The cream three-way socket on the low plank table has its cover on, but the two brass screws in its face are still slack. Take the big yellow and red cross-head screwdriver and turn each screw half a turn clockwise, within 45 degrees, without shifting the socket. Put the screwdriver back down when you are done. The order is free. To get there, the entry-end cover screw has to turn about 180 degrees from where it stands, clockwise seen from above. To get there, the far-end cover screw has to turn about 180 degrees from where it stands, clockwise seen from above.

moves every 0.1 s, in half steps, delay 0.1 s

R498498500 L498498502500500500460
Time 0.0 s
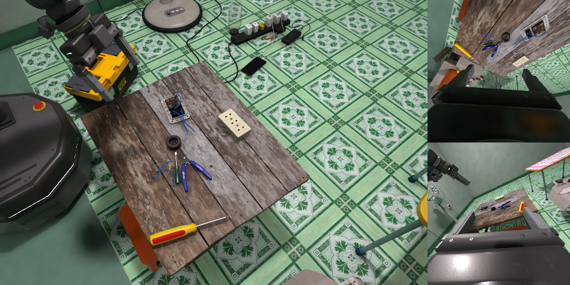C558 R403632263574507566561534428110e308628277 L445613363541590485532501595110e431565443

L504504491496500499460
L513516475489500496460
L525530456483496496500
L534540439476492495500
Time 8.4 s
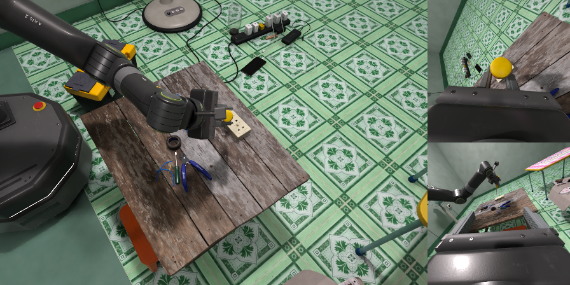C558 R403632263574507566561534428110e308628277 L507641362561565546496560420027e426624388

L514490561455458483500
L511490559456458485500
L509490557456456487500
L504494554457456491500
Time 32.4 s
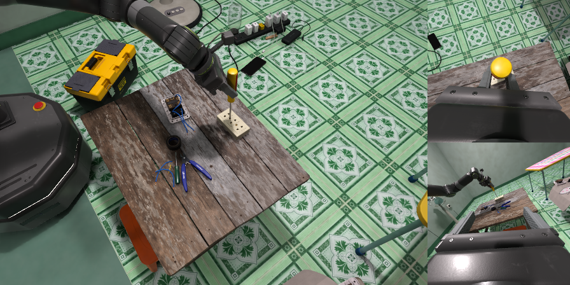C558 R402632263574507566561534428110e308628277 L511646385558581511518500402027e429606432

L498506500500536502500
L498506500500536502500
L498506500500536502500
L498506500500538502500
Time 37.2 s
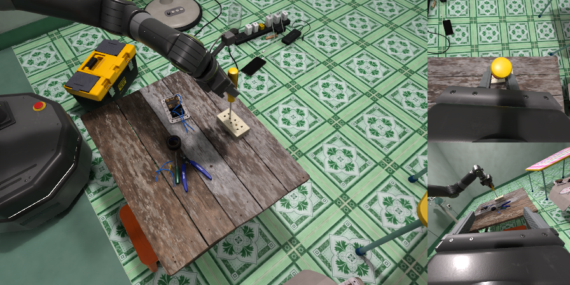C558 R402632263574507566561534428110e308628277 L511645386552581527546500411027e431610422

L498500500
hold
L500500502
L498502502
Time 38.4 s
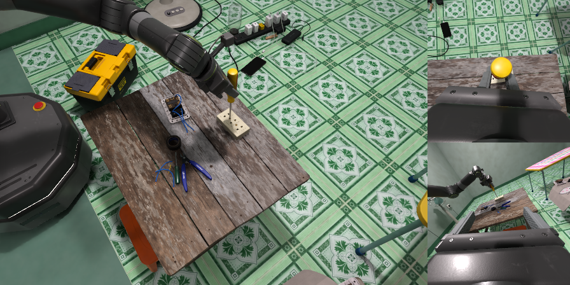C558 R403632263574507566561534428110e308628277 L511646385554580524541500409027e430610423

L496506499500530500500
L498506498498536502500
L498506500498538502500
L496506501500536502500
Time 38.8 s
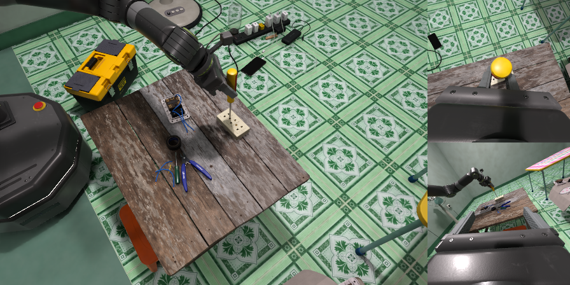C558 R402632263574507566561534428110e308628277 L511646385559580511518500402027e428607431

L498506498500536502500
L498506500500538502500
L498506500500538502500
L496506501500536502500
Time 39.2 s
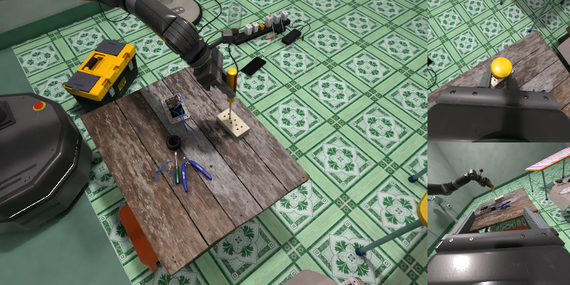C558 R402632263574507566561534428110e308627277 L511646385560580494490500400027e427600440

L496506501500536502500
L496506501500538502500
L498506500500536502500
L498506502500536502500
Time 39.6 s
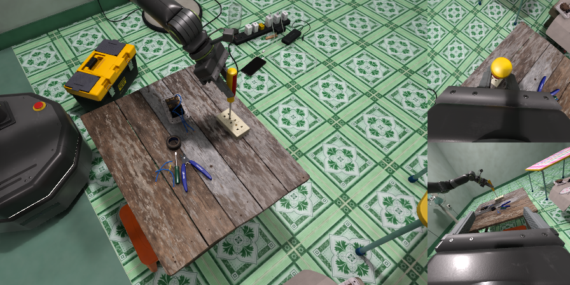C558 R402632263574507566561534428110e308627277 L510646385556580478463500407027e426594445

L496506501502536502500
L496506501502536500500
L497506503502538500500
L498506502500536502500
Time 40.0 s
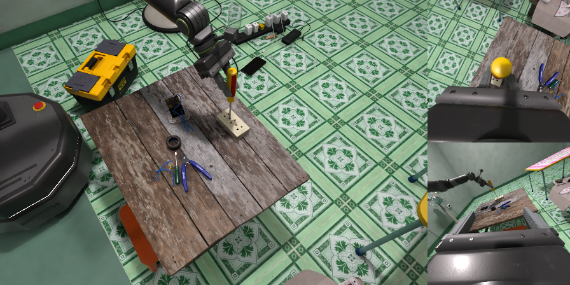C558 R402632263574507566561534428110e308627277 L510646384547580463439500421027e426590447

L498506502502532502500
L498506500502526500500
L496506501502520500500
L496506501502514500500
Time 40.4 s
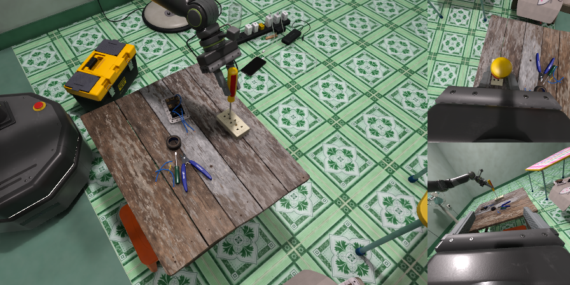C558 R402632263574507566561534428110e308627277 L510646384538580454423499436027e427590446

hold
hold
hold
L498494500
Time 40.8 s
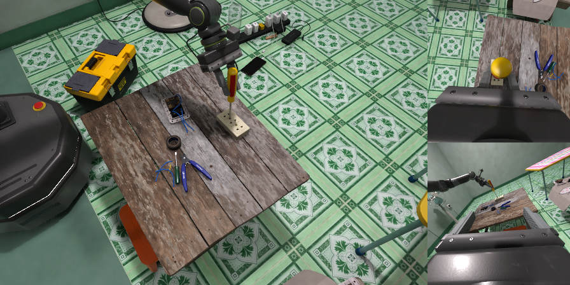C558 R402632263574507566561534428110e308627277 L510646384536580452420500440027e427590445

L500484498500498500500
L503480495500484500500
L503484495500468500500
L505494495500450500500
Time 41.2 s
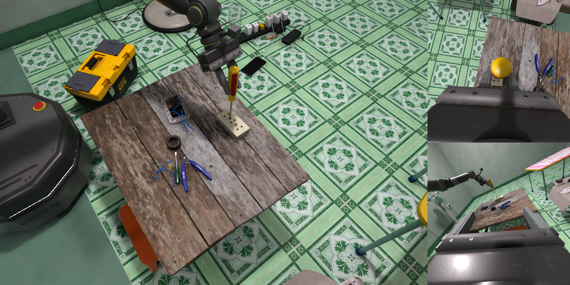C558 R403632263574507566561534428110e308628277 L511644383539581456426500433027e427589446

L507498492500436500500
L508496490500432498500
L508494492500430498500
L509496494500428498500
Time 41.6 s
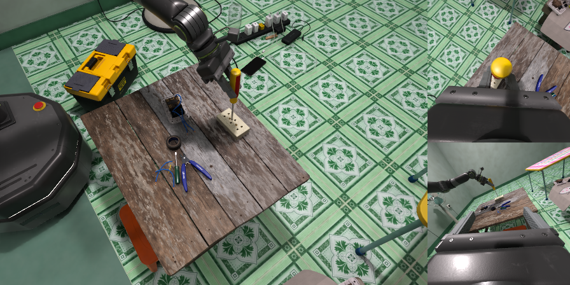C558 R403632263574507566561534428110e308628277 L513644382555581479464500407027e427593443

L509496494500428500500
L507496494500430500500
L507498494500430500500
L505500495500430500500
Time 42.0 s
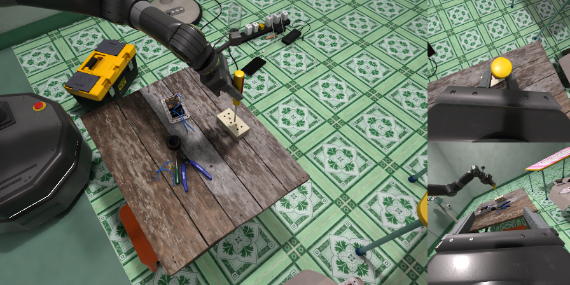C558 R403632263574507566561534428110e308628277 L515643380558581510518499402027e430606428

L503498495502432500500
L499498496502448500500
L496498499500468500500
L497504503500486500500
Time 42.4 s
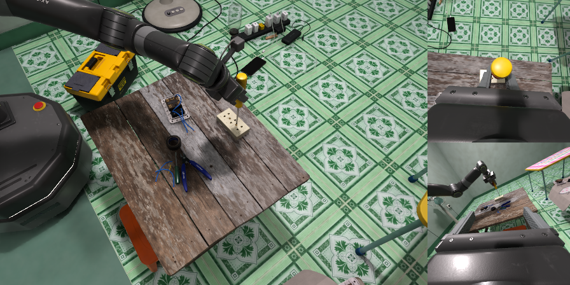C558 R403632263574507566561534428110e308628277 L516644379548581534558500418027e434612408

L498510502
L498512500
L498508500500500500500
hold
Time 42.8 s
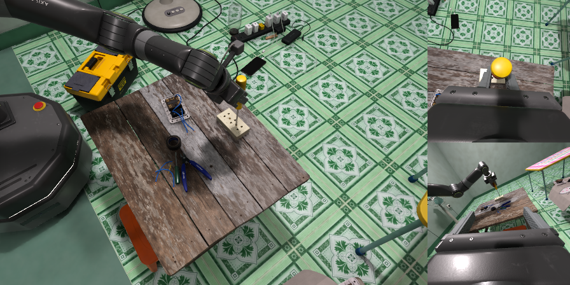C558 R403632263574507566561534428110e308628277 L516646379547580536561500421027e434612405

hold
L498502498500504500500
L496502499500510500500
L496504499500520500500
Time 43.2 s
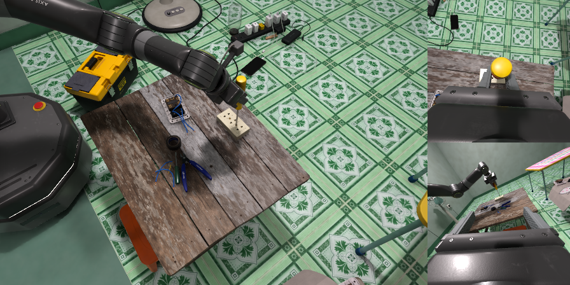C558 R402632263574507566561534428110e308628277 L516646379548580535559500419027e433613405

L496506499500526500500
L498506498500532502500
L498506498498538502500
L498506498498540502500
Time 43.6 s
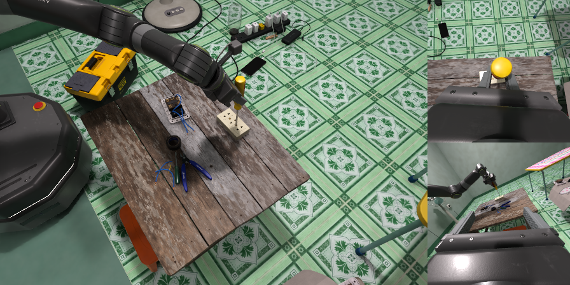C558 R402632263574507566561534428110e308628277 L516646379555580525541500409027e432613413

L498506498500538502500
L498506498500538502500
L498506500500538502500
L498506500500538502500
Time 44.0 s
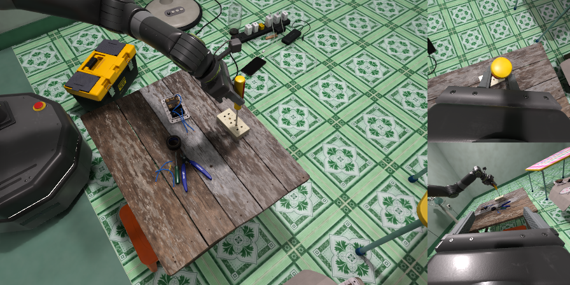C558 R402632263574507566561534428110e308628277 L516646378560580507512500401027e430610424

L496506501500540502500
L496506501500540502500
L498506500500538502500
L498506500500538502500
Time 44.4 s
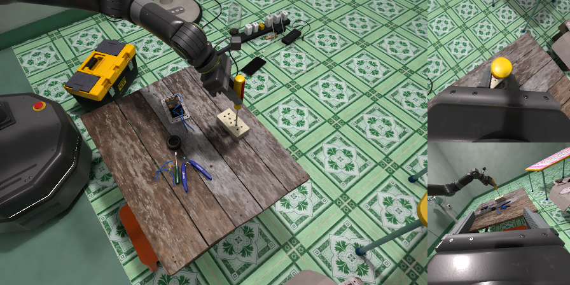C558 R402632263574507566561534428110e308627277 L515646378559580489483500401027e429604433

L498506500500538502500
L498506500502538502500
L497506503502538500500
L497506503500538500500
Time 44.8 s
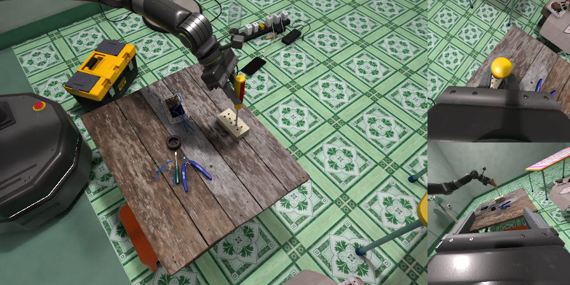C558 R402632263574507566561534428110e308627277 L515646378554580473455500411027e429600438

L498506502502538502500
L498506500502538502500
L498506500502538500500
L498506500502534500500
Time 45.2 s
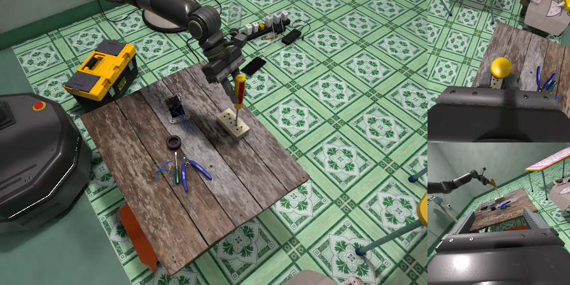C558 R402632263574507566561534428110e308627277 L515646378544580458431499427027e429597439

L498506502502528500500
L498506500502520500500
L496506501502514500500
L496506501502508500500
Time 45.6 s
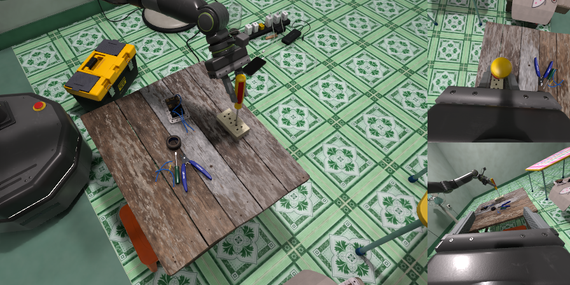C558 R402632263574507566561534428110e308627277 L515646378535580451419499441027e430597437

hold
hold
L500494500
L500484498502498500500
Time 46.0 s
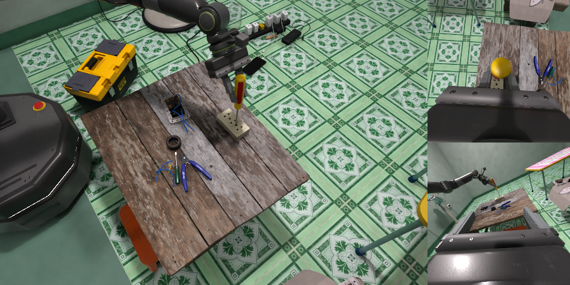C558 R402632263574507566561534428110e308627277 L515646377534580450418500443027e430597437

L500480498502486500500
L500484500500470500500
L500492500498456498500
L498496502500446498500
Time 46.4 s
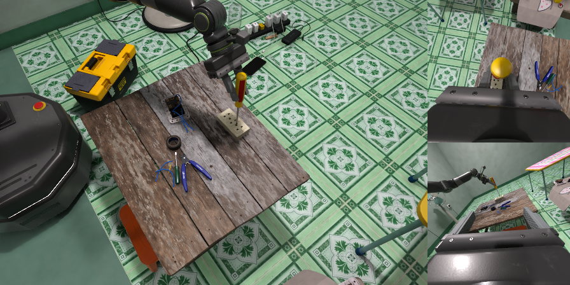C558 R403632263574507566561534428110e308628277 L516643377541580457428500431027e430595438

L498496502500440500500
L498498502498438500500
L500498502498438500500
L500496502500438500500
